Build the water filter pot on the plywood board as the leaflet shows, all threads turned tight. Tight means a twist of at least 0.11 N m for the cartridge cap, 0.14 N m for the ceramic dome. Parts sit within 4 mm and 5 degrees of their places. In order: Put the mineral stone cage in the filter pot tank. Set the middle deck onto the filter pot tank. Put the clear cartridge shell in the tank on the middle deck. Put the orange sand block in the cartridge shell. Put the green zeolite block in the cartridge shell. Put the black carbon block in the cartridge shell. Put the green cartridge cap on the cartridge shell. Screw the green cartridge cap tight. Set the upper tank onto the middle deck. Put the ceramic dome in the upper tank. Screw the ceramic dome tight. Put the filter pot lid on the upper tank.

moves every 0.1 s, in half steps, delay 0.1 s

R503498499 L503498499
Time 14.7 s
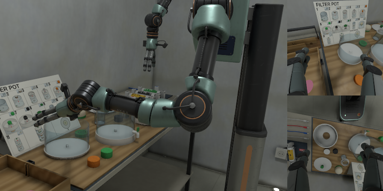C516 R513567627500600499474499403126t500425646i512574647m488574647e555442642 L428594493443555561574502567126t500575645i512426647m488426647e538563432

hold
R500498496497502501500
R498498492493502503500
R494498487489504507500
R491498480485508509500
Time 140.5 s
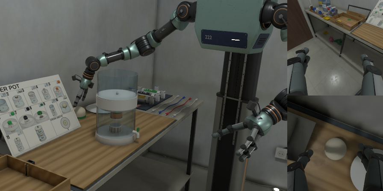C516 R414626648466594502505500600112t500435646i512564647m488565647e505544670 L570594453419555478475502597126t500575645i512426647m488426647e675562521

R502552501i500496500m500496500
R500554500t500502500i500496500m500496500
R502550501i500496500
R502542501t500503500i500495500m500496500
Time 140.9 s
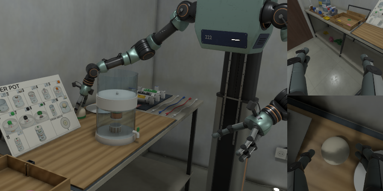C516 R414638648466594501505500600103t500439646i512558647m488559647e505550661 L570594453419555478475502597126t500575645i512426647m488426647e675563521

R502528501t500503500i500495500m500496500
R503518499t500503500i500495500m500496500
R502506501t500503500i500495500m500496500
Rt500503500i500495500m500496500
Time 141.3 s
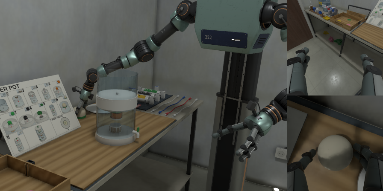C516 R414643648466594501505500600095t500442646i512553647m488555647e504551657 L570594453419555478475502597126t500575645i512426647m488426647e675562521

Rt500503500i500495500m500496500
Rt500503500i500495500m500496500
Rt500504500i500495500m500496500
Rt500504500i500495500m500496500
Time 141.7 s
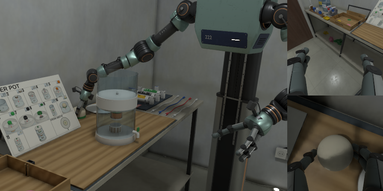C516 R414643648466594502505500600086t500446646i512548647m488551647e504551656 L570594453419555478475502597126t500575645i512426647m488426647e675562521

Rt500504500i500500499m500496500
Rt500504500i500501500m500496500
Rt500504500m500496500
Rt500504500m500501500
Rt500510500i500490500m500492500
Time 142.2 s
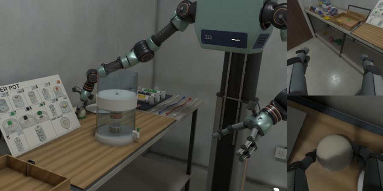C516 R414643648466594502505500600080t500451646i512547646m488547647e504551656 L570594453419555478475502597126t500575645i512426647m488426647e675562521

Rt500522498i500481499m500482499
Rt500532494i500474496m500473496
hold
Rt500534493i500474496m500473496
R502488501e498490499 L502490501e498492499
R502472501t500533493e498476499 L502474501e498476499
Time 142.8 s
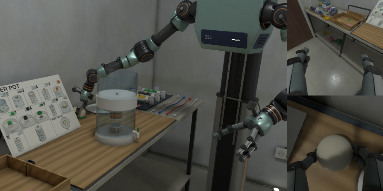C516 R414643648466594502505500600075t500453646i512544647m488545647e504551656 L570594453419555478475502597126t500575645i512426647m488426647e675562521

R502454501e501460503 L503456502e499460497
R503442502e503454511 L504444500e502452497
R504444500e502454508 L504448500e499454497
R503444499e500454504 L503448499e499454497
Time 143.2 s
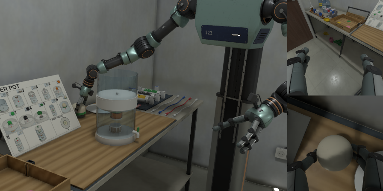C516 R414636648466594502505500600075t500453645i512544647m488545647e504544658 L570586453419555478475502597126t500575645i512426647m488426647e676556521

R501450498e498454499 L502454501e497456501
R502454501e498456496 L502456501e497458501
R502458501e499456494 L502460501e496458502
R502464501e497458486 L503468502e492462505
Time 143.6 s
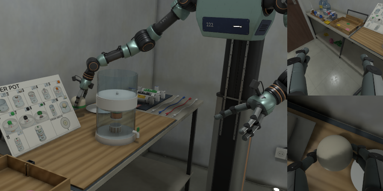C516 R414626648466594502505500600075t500453645i512544647m488545647e504535658 L570577453419555478475502597126t500575645i512426647m488426647e676546520

Re495472485 L503482502e493476503
R503492499
L503498499
hold
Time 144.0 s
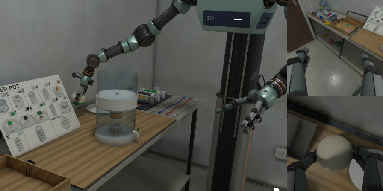C516 R414622648466594502505500600075t500453645i512544647m488545647e504529656 L570573453419555478475502597126t500575645i512426647m488426647e675541521

hold
R506478490500498500500
R512460477498494499500
R519438462498490499500
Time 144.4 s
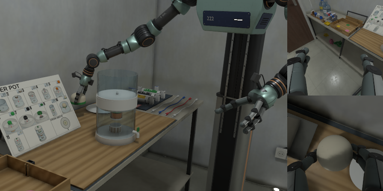C516 R414621648466594501505500600075t500453645i512544647m488545647e504529657 L570573453419555478475502597126t500575645i512426647m488426647e675541521

R525424452501486498500
R530412443501484498500
R534408441501484498500
R537406440501486498500
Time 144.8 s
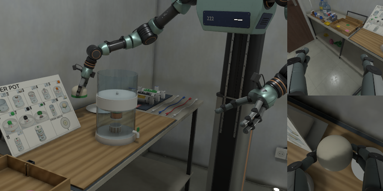C516 R418607638467594499496500600075t500453645i512544647m488545647e507527668 L570573453419555478475502597126t500575645i512426647m488426647e675541521

R536408442501486498500
R537408443501486498500
R539406444499484497500
R542406444498484499500
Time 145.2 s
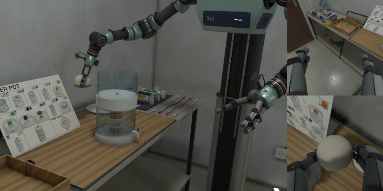C516 R425589626468595497486499599075t500453645i512544647m488545647e506520676 L570573453419555478475502597126t500575645i512426647m488426647e675541521

R545406443500484500500
R547408442500486500500
R549410443500486500500
R553418444500484500500
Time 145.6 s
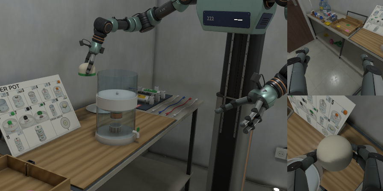C516 R433570614468595493475499597075t500453645i512544647m488545647e503511680 L570573453419555478475502597126t500575645i512426647m488426647e675541521

R562426442500484500500
R575442438498482499500
R583462438497482501500
R592482439497482501500
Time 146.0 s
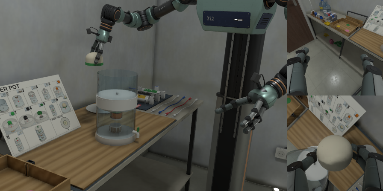C516 R445556602469595490464499593075t500453645i512544647m488545647e501511678 L570573453419555478475502597126t500575645i512426647m488426647e675541521

R596498439497482501500
R593520444497482501500
R585540449497484501500
R568560462497486501500
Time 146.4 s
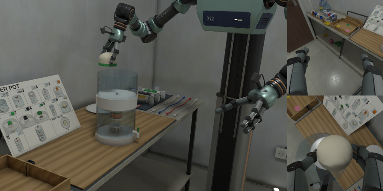C516 R464556589470594484453500588075t500453645i512544647m488545647e508528668 L570573453419555478475502597126t500575645i512426647m488426647e675541521

R552572473498490499500
R529574487500494500500
R513566498
R503550502
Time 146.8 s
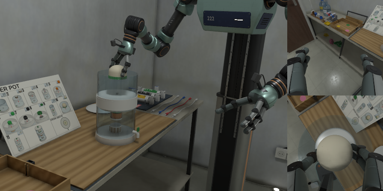C516 R475571582471594481446500584075t500453645i512544647m488545647e528545658 L571573453419555478475502597126t500575645i512426647m488426647e675541521

R502538504
R501518503
hold
R502496501
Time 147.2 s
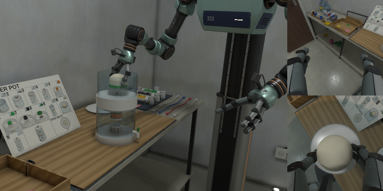C516 R475578582471594481446500584075t500453645i512544647m488545647e532546658 L570573453419555478475502597126t500575645i512426647m488426647e675541521

hold
R502500501
R499516502501500498500
R499530502503500499500
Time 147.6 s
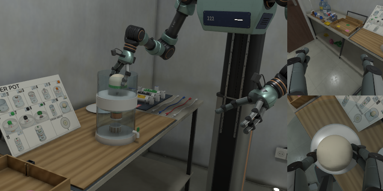C516 R475579582471594481446500584075t500453645i512544647m488545647e532546658 L570573453419555478475502597126t500575645i512426647m488426647e675541521

R499532502
R502524501
R501520503
R502518501
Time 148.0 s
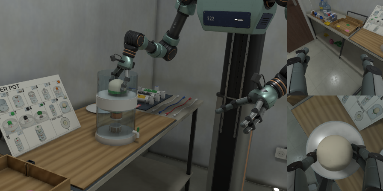C516 R474585582472594482446500584075t500453645i512544647m488545647e535548657 L570573453419555478475502597126t500575645i512426647m488426647e675541521

R502512501
hold
hold
Rt500525497i500480498m500480498
Rt500509500i500493500m500493500
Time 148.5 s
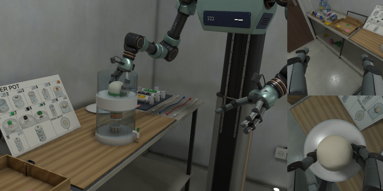C516 R474587582471594482446499584076t500453645i512545647m488546647e536548656 L571573453419555478475502597126t500575645i512426647m488426647e675541521

R502498501t500499500i500501500m500501500
R502498501501500498500t500498500i500502500m500502500
R500498500505500491500t500497500i500503500m500503500
R497498501512500481500t500496500i500503500m500503500
R497496498517500473500t500492500i500508500m500508500
R497496498519500469500t500494500m500507500
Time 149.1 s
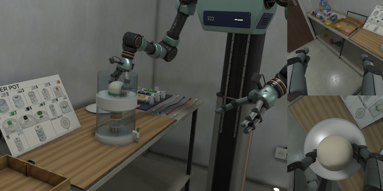C516 R474587582477596486446500584083t500449645i512548647m488549647e533548653 L571573453419555478475502597126t500575645i512426647m488426647e675541521

R497496498519500469500m500504500
R497496501516496474500
R500496500511472486500
R503498502505446496500
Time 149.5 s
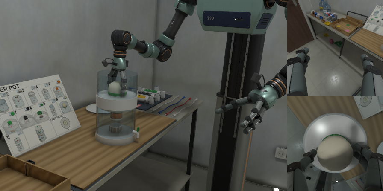C516 R474587582498600498445500584095t500443646i512555647m488555647e525547642 L570573453419555478475502597126t500575645i512426647m488426647e675541521

R502498504500416500500
R502498504500400500500
R499498502500390500500
R500500500500390500500
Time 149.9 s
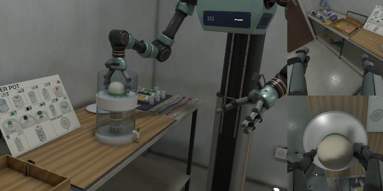C516 R474587582500600500407500536095t500443645i512555647m488555647e525547640 L571573453419555478475502597126t500575645i512426647m488426647e675541521

R499498502500388500500
R501498503500388500500
R501498503500390500500
R502498501500388500500
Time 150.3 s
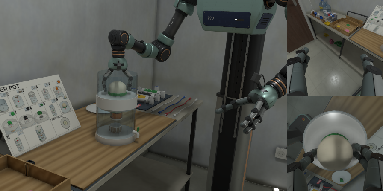C516 R474587582500600500405500470095t500443645i512555647m488555647e524547640 L570573453419555478475502597126t500575645i512426647m488426647e675541521

R502498501500388500500
R502498501500386500500
R501498503500388500500
R501498503500388500500
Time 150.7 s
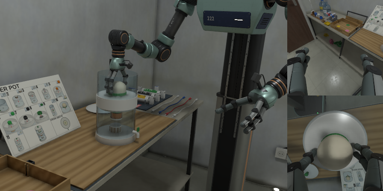C516 R474587582500600500454500411095t500443645i512555647m488555647e525547640 L571573453419555478475502597126t500575645i512426647m488426647e675541521

R501498503500390500500
R502498501500388500500
R502498501500390500500
R502498501500392500500
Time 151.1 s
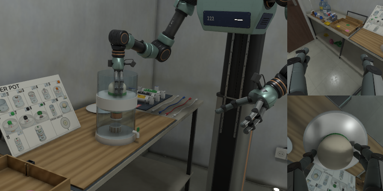C516 R474587582500600500530500404095t500443645i512555647m488555647e525547640 L570573453419555478475502597126t500575645i512426647m488426647e675541521

R501498503500412500500
R501500503500436500500
R501500503500468500500
hold
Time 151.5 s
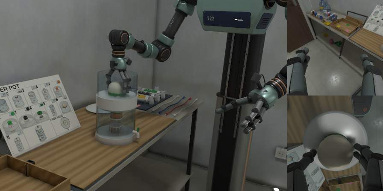C516 R474587582500600500579500439095t500443645i512555647m488555647e525547640 L571573453419555478475502597126t500575645i512426647m488426647e675541521

R502498501500498500500
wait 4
R501498503
hold
hold
R501500503500498500500t500508500i500495500m500496500
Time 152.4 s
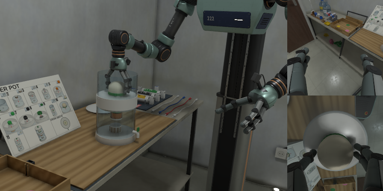C516 R474587582500600500583500444095t500443645i512555647m488555647e525547640 L570573453419555478475502597126t500575645i512426647m488426647e675541521

R501500503500496500500
R501498503500496500500i500495500m500495500
Rt500501500i500495500m500495500
Ri500495500m500495500
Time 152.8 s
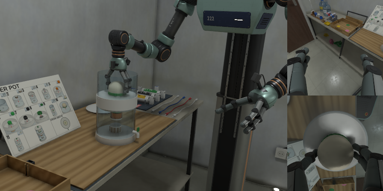C516 R474587582500600501584500446083t500451645i512550647m488551647e525547640 L570573453419555478475502597126t500575645i512426647m488426647e675541521

Rt500501500i500495500m500495500
R502498501500502500500t500502500i500495500m500495500
R501500503500510500500t500503500i500501500m500501500
R501500503500532500500t500499500i500499500m500499500
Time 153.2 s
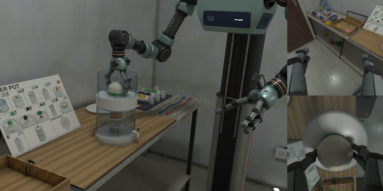C516 R474587582500600501583500445079t500451646i512546647m488547647e525547640 L571573453419555478475502597126t500575645i512426647m488426647e675541521

R501502503500556500500t500512500i500490500m500491500
R501502503500584500500t500524497i500480498m500480498
R501502503500604500500t500532494i500474496m500474496
R501502503500614500500m500475497
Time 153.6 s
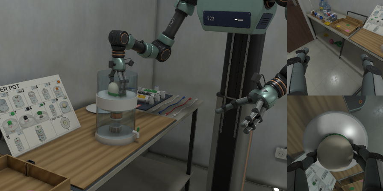C516 R474587582500600501552500414075t500453645i512545646m488545647e525547640 L571573453419555478475502597126t500575645i512426647m488426647e675541521

R501502503500618500500t500533493i500473496m500473496
R501502503499618502500
R501502503499618502500
R501502503500618500500
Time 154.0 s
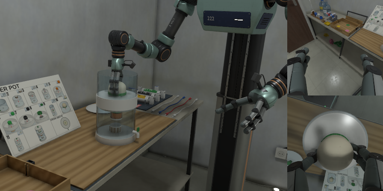C516 R474587582500600500472500404074t500454645i512545646m488545646e525547640 L571573453419555478475502597126t500575645i512426647m488426647e675541521

R501502503500616500500
R501500503500616500500
R501500503500616500500
R501502503500618500500
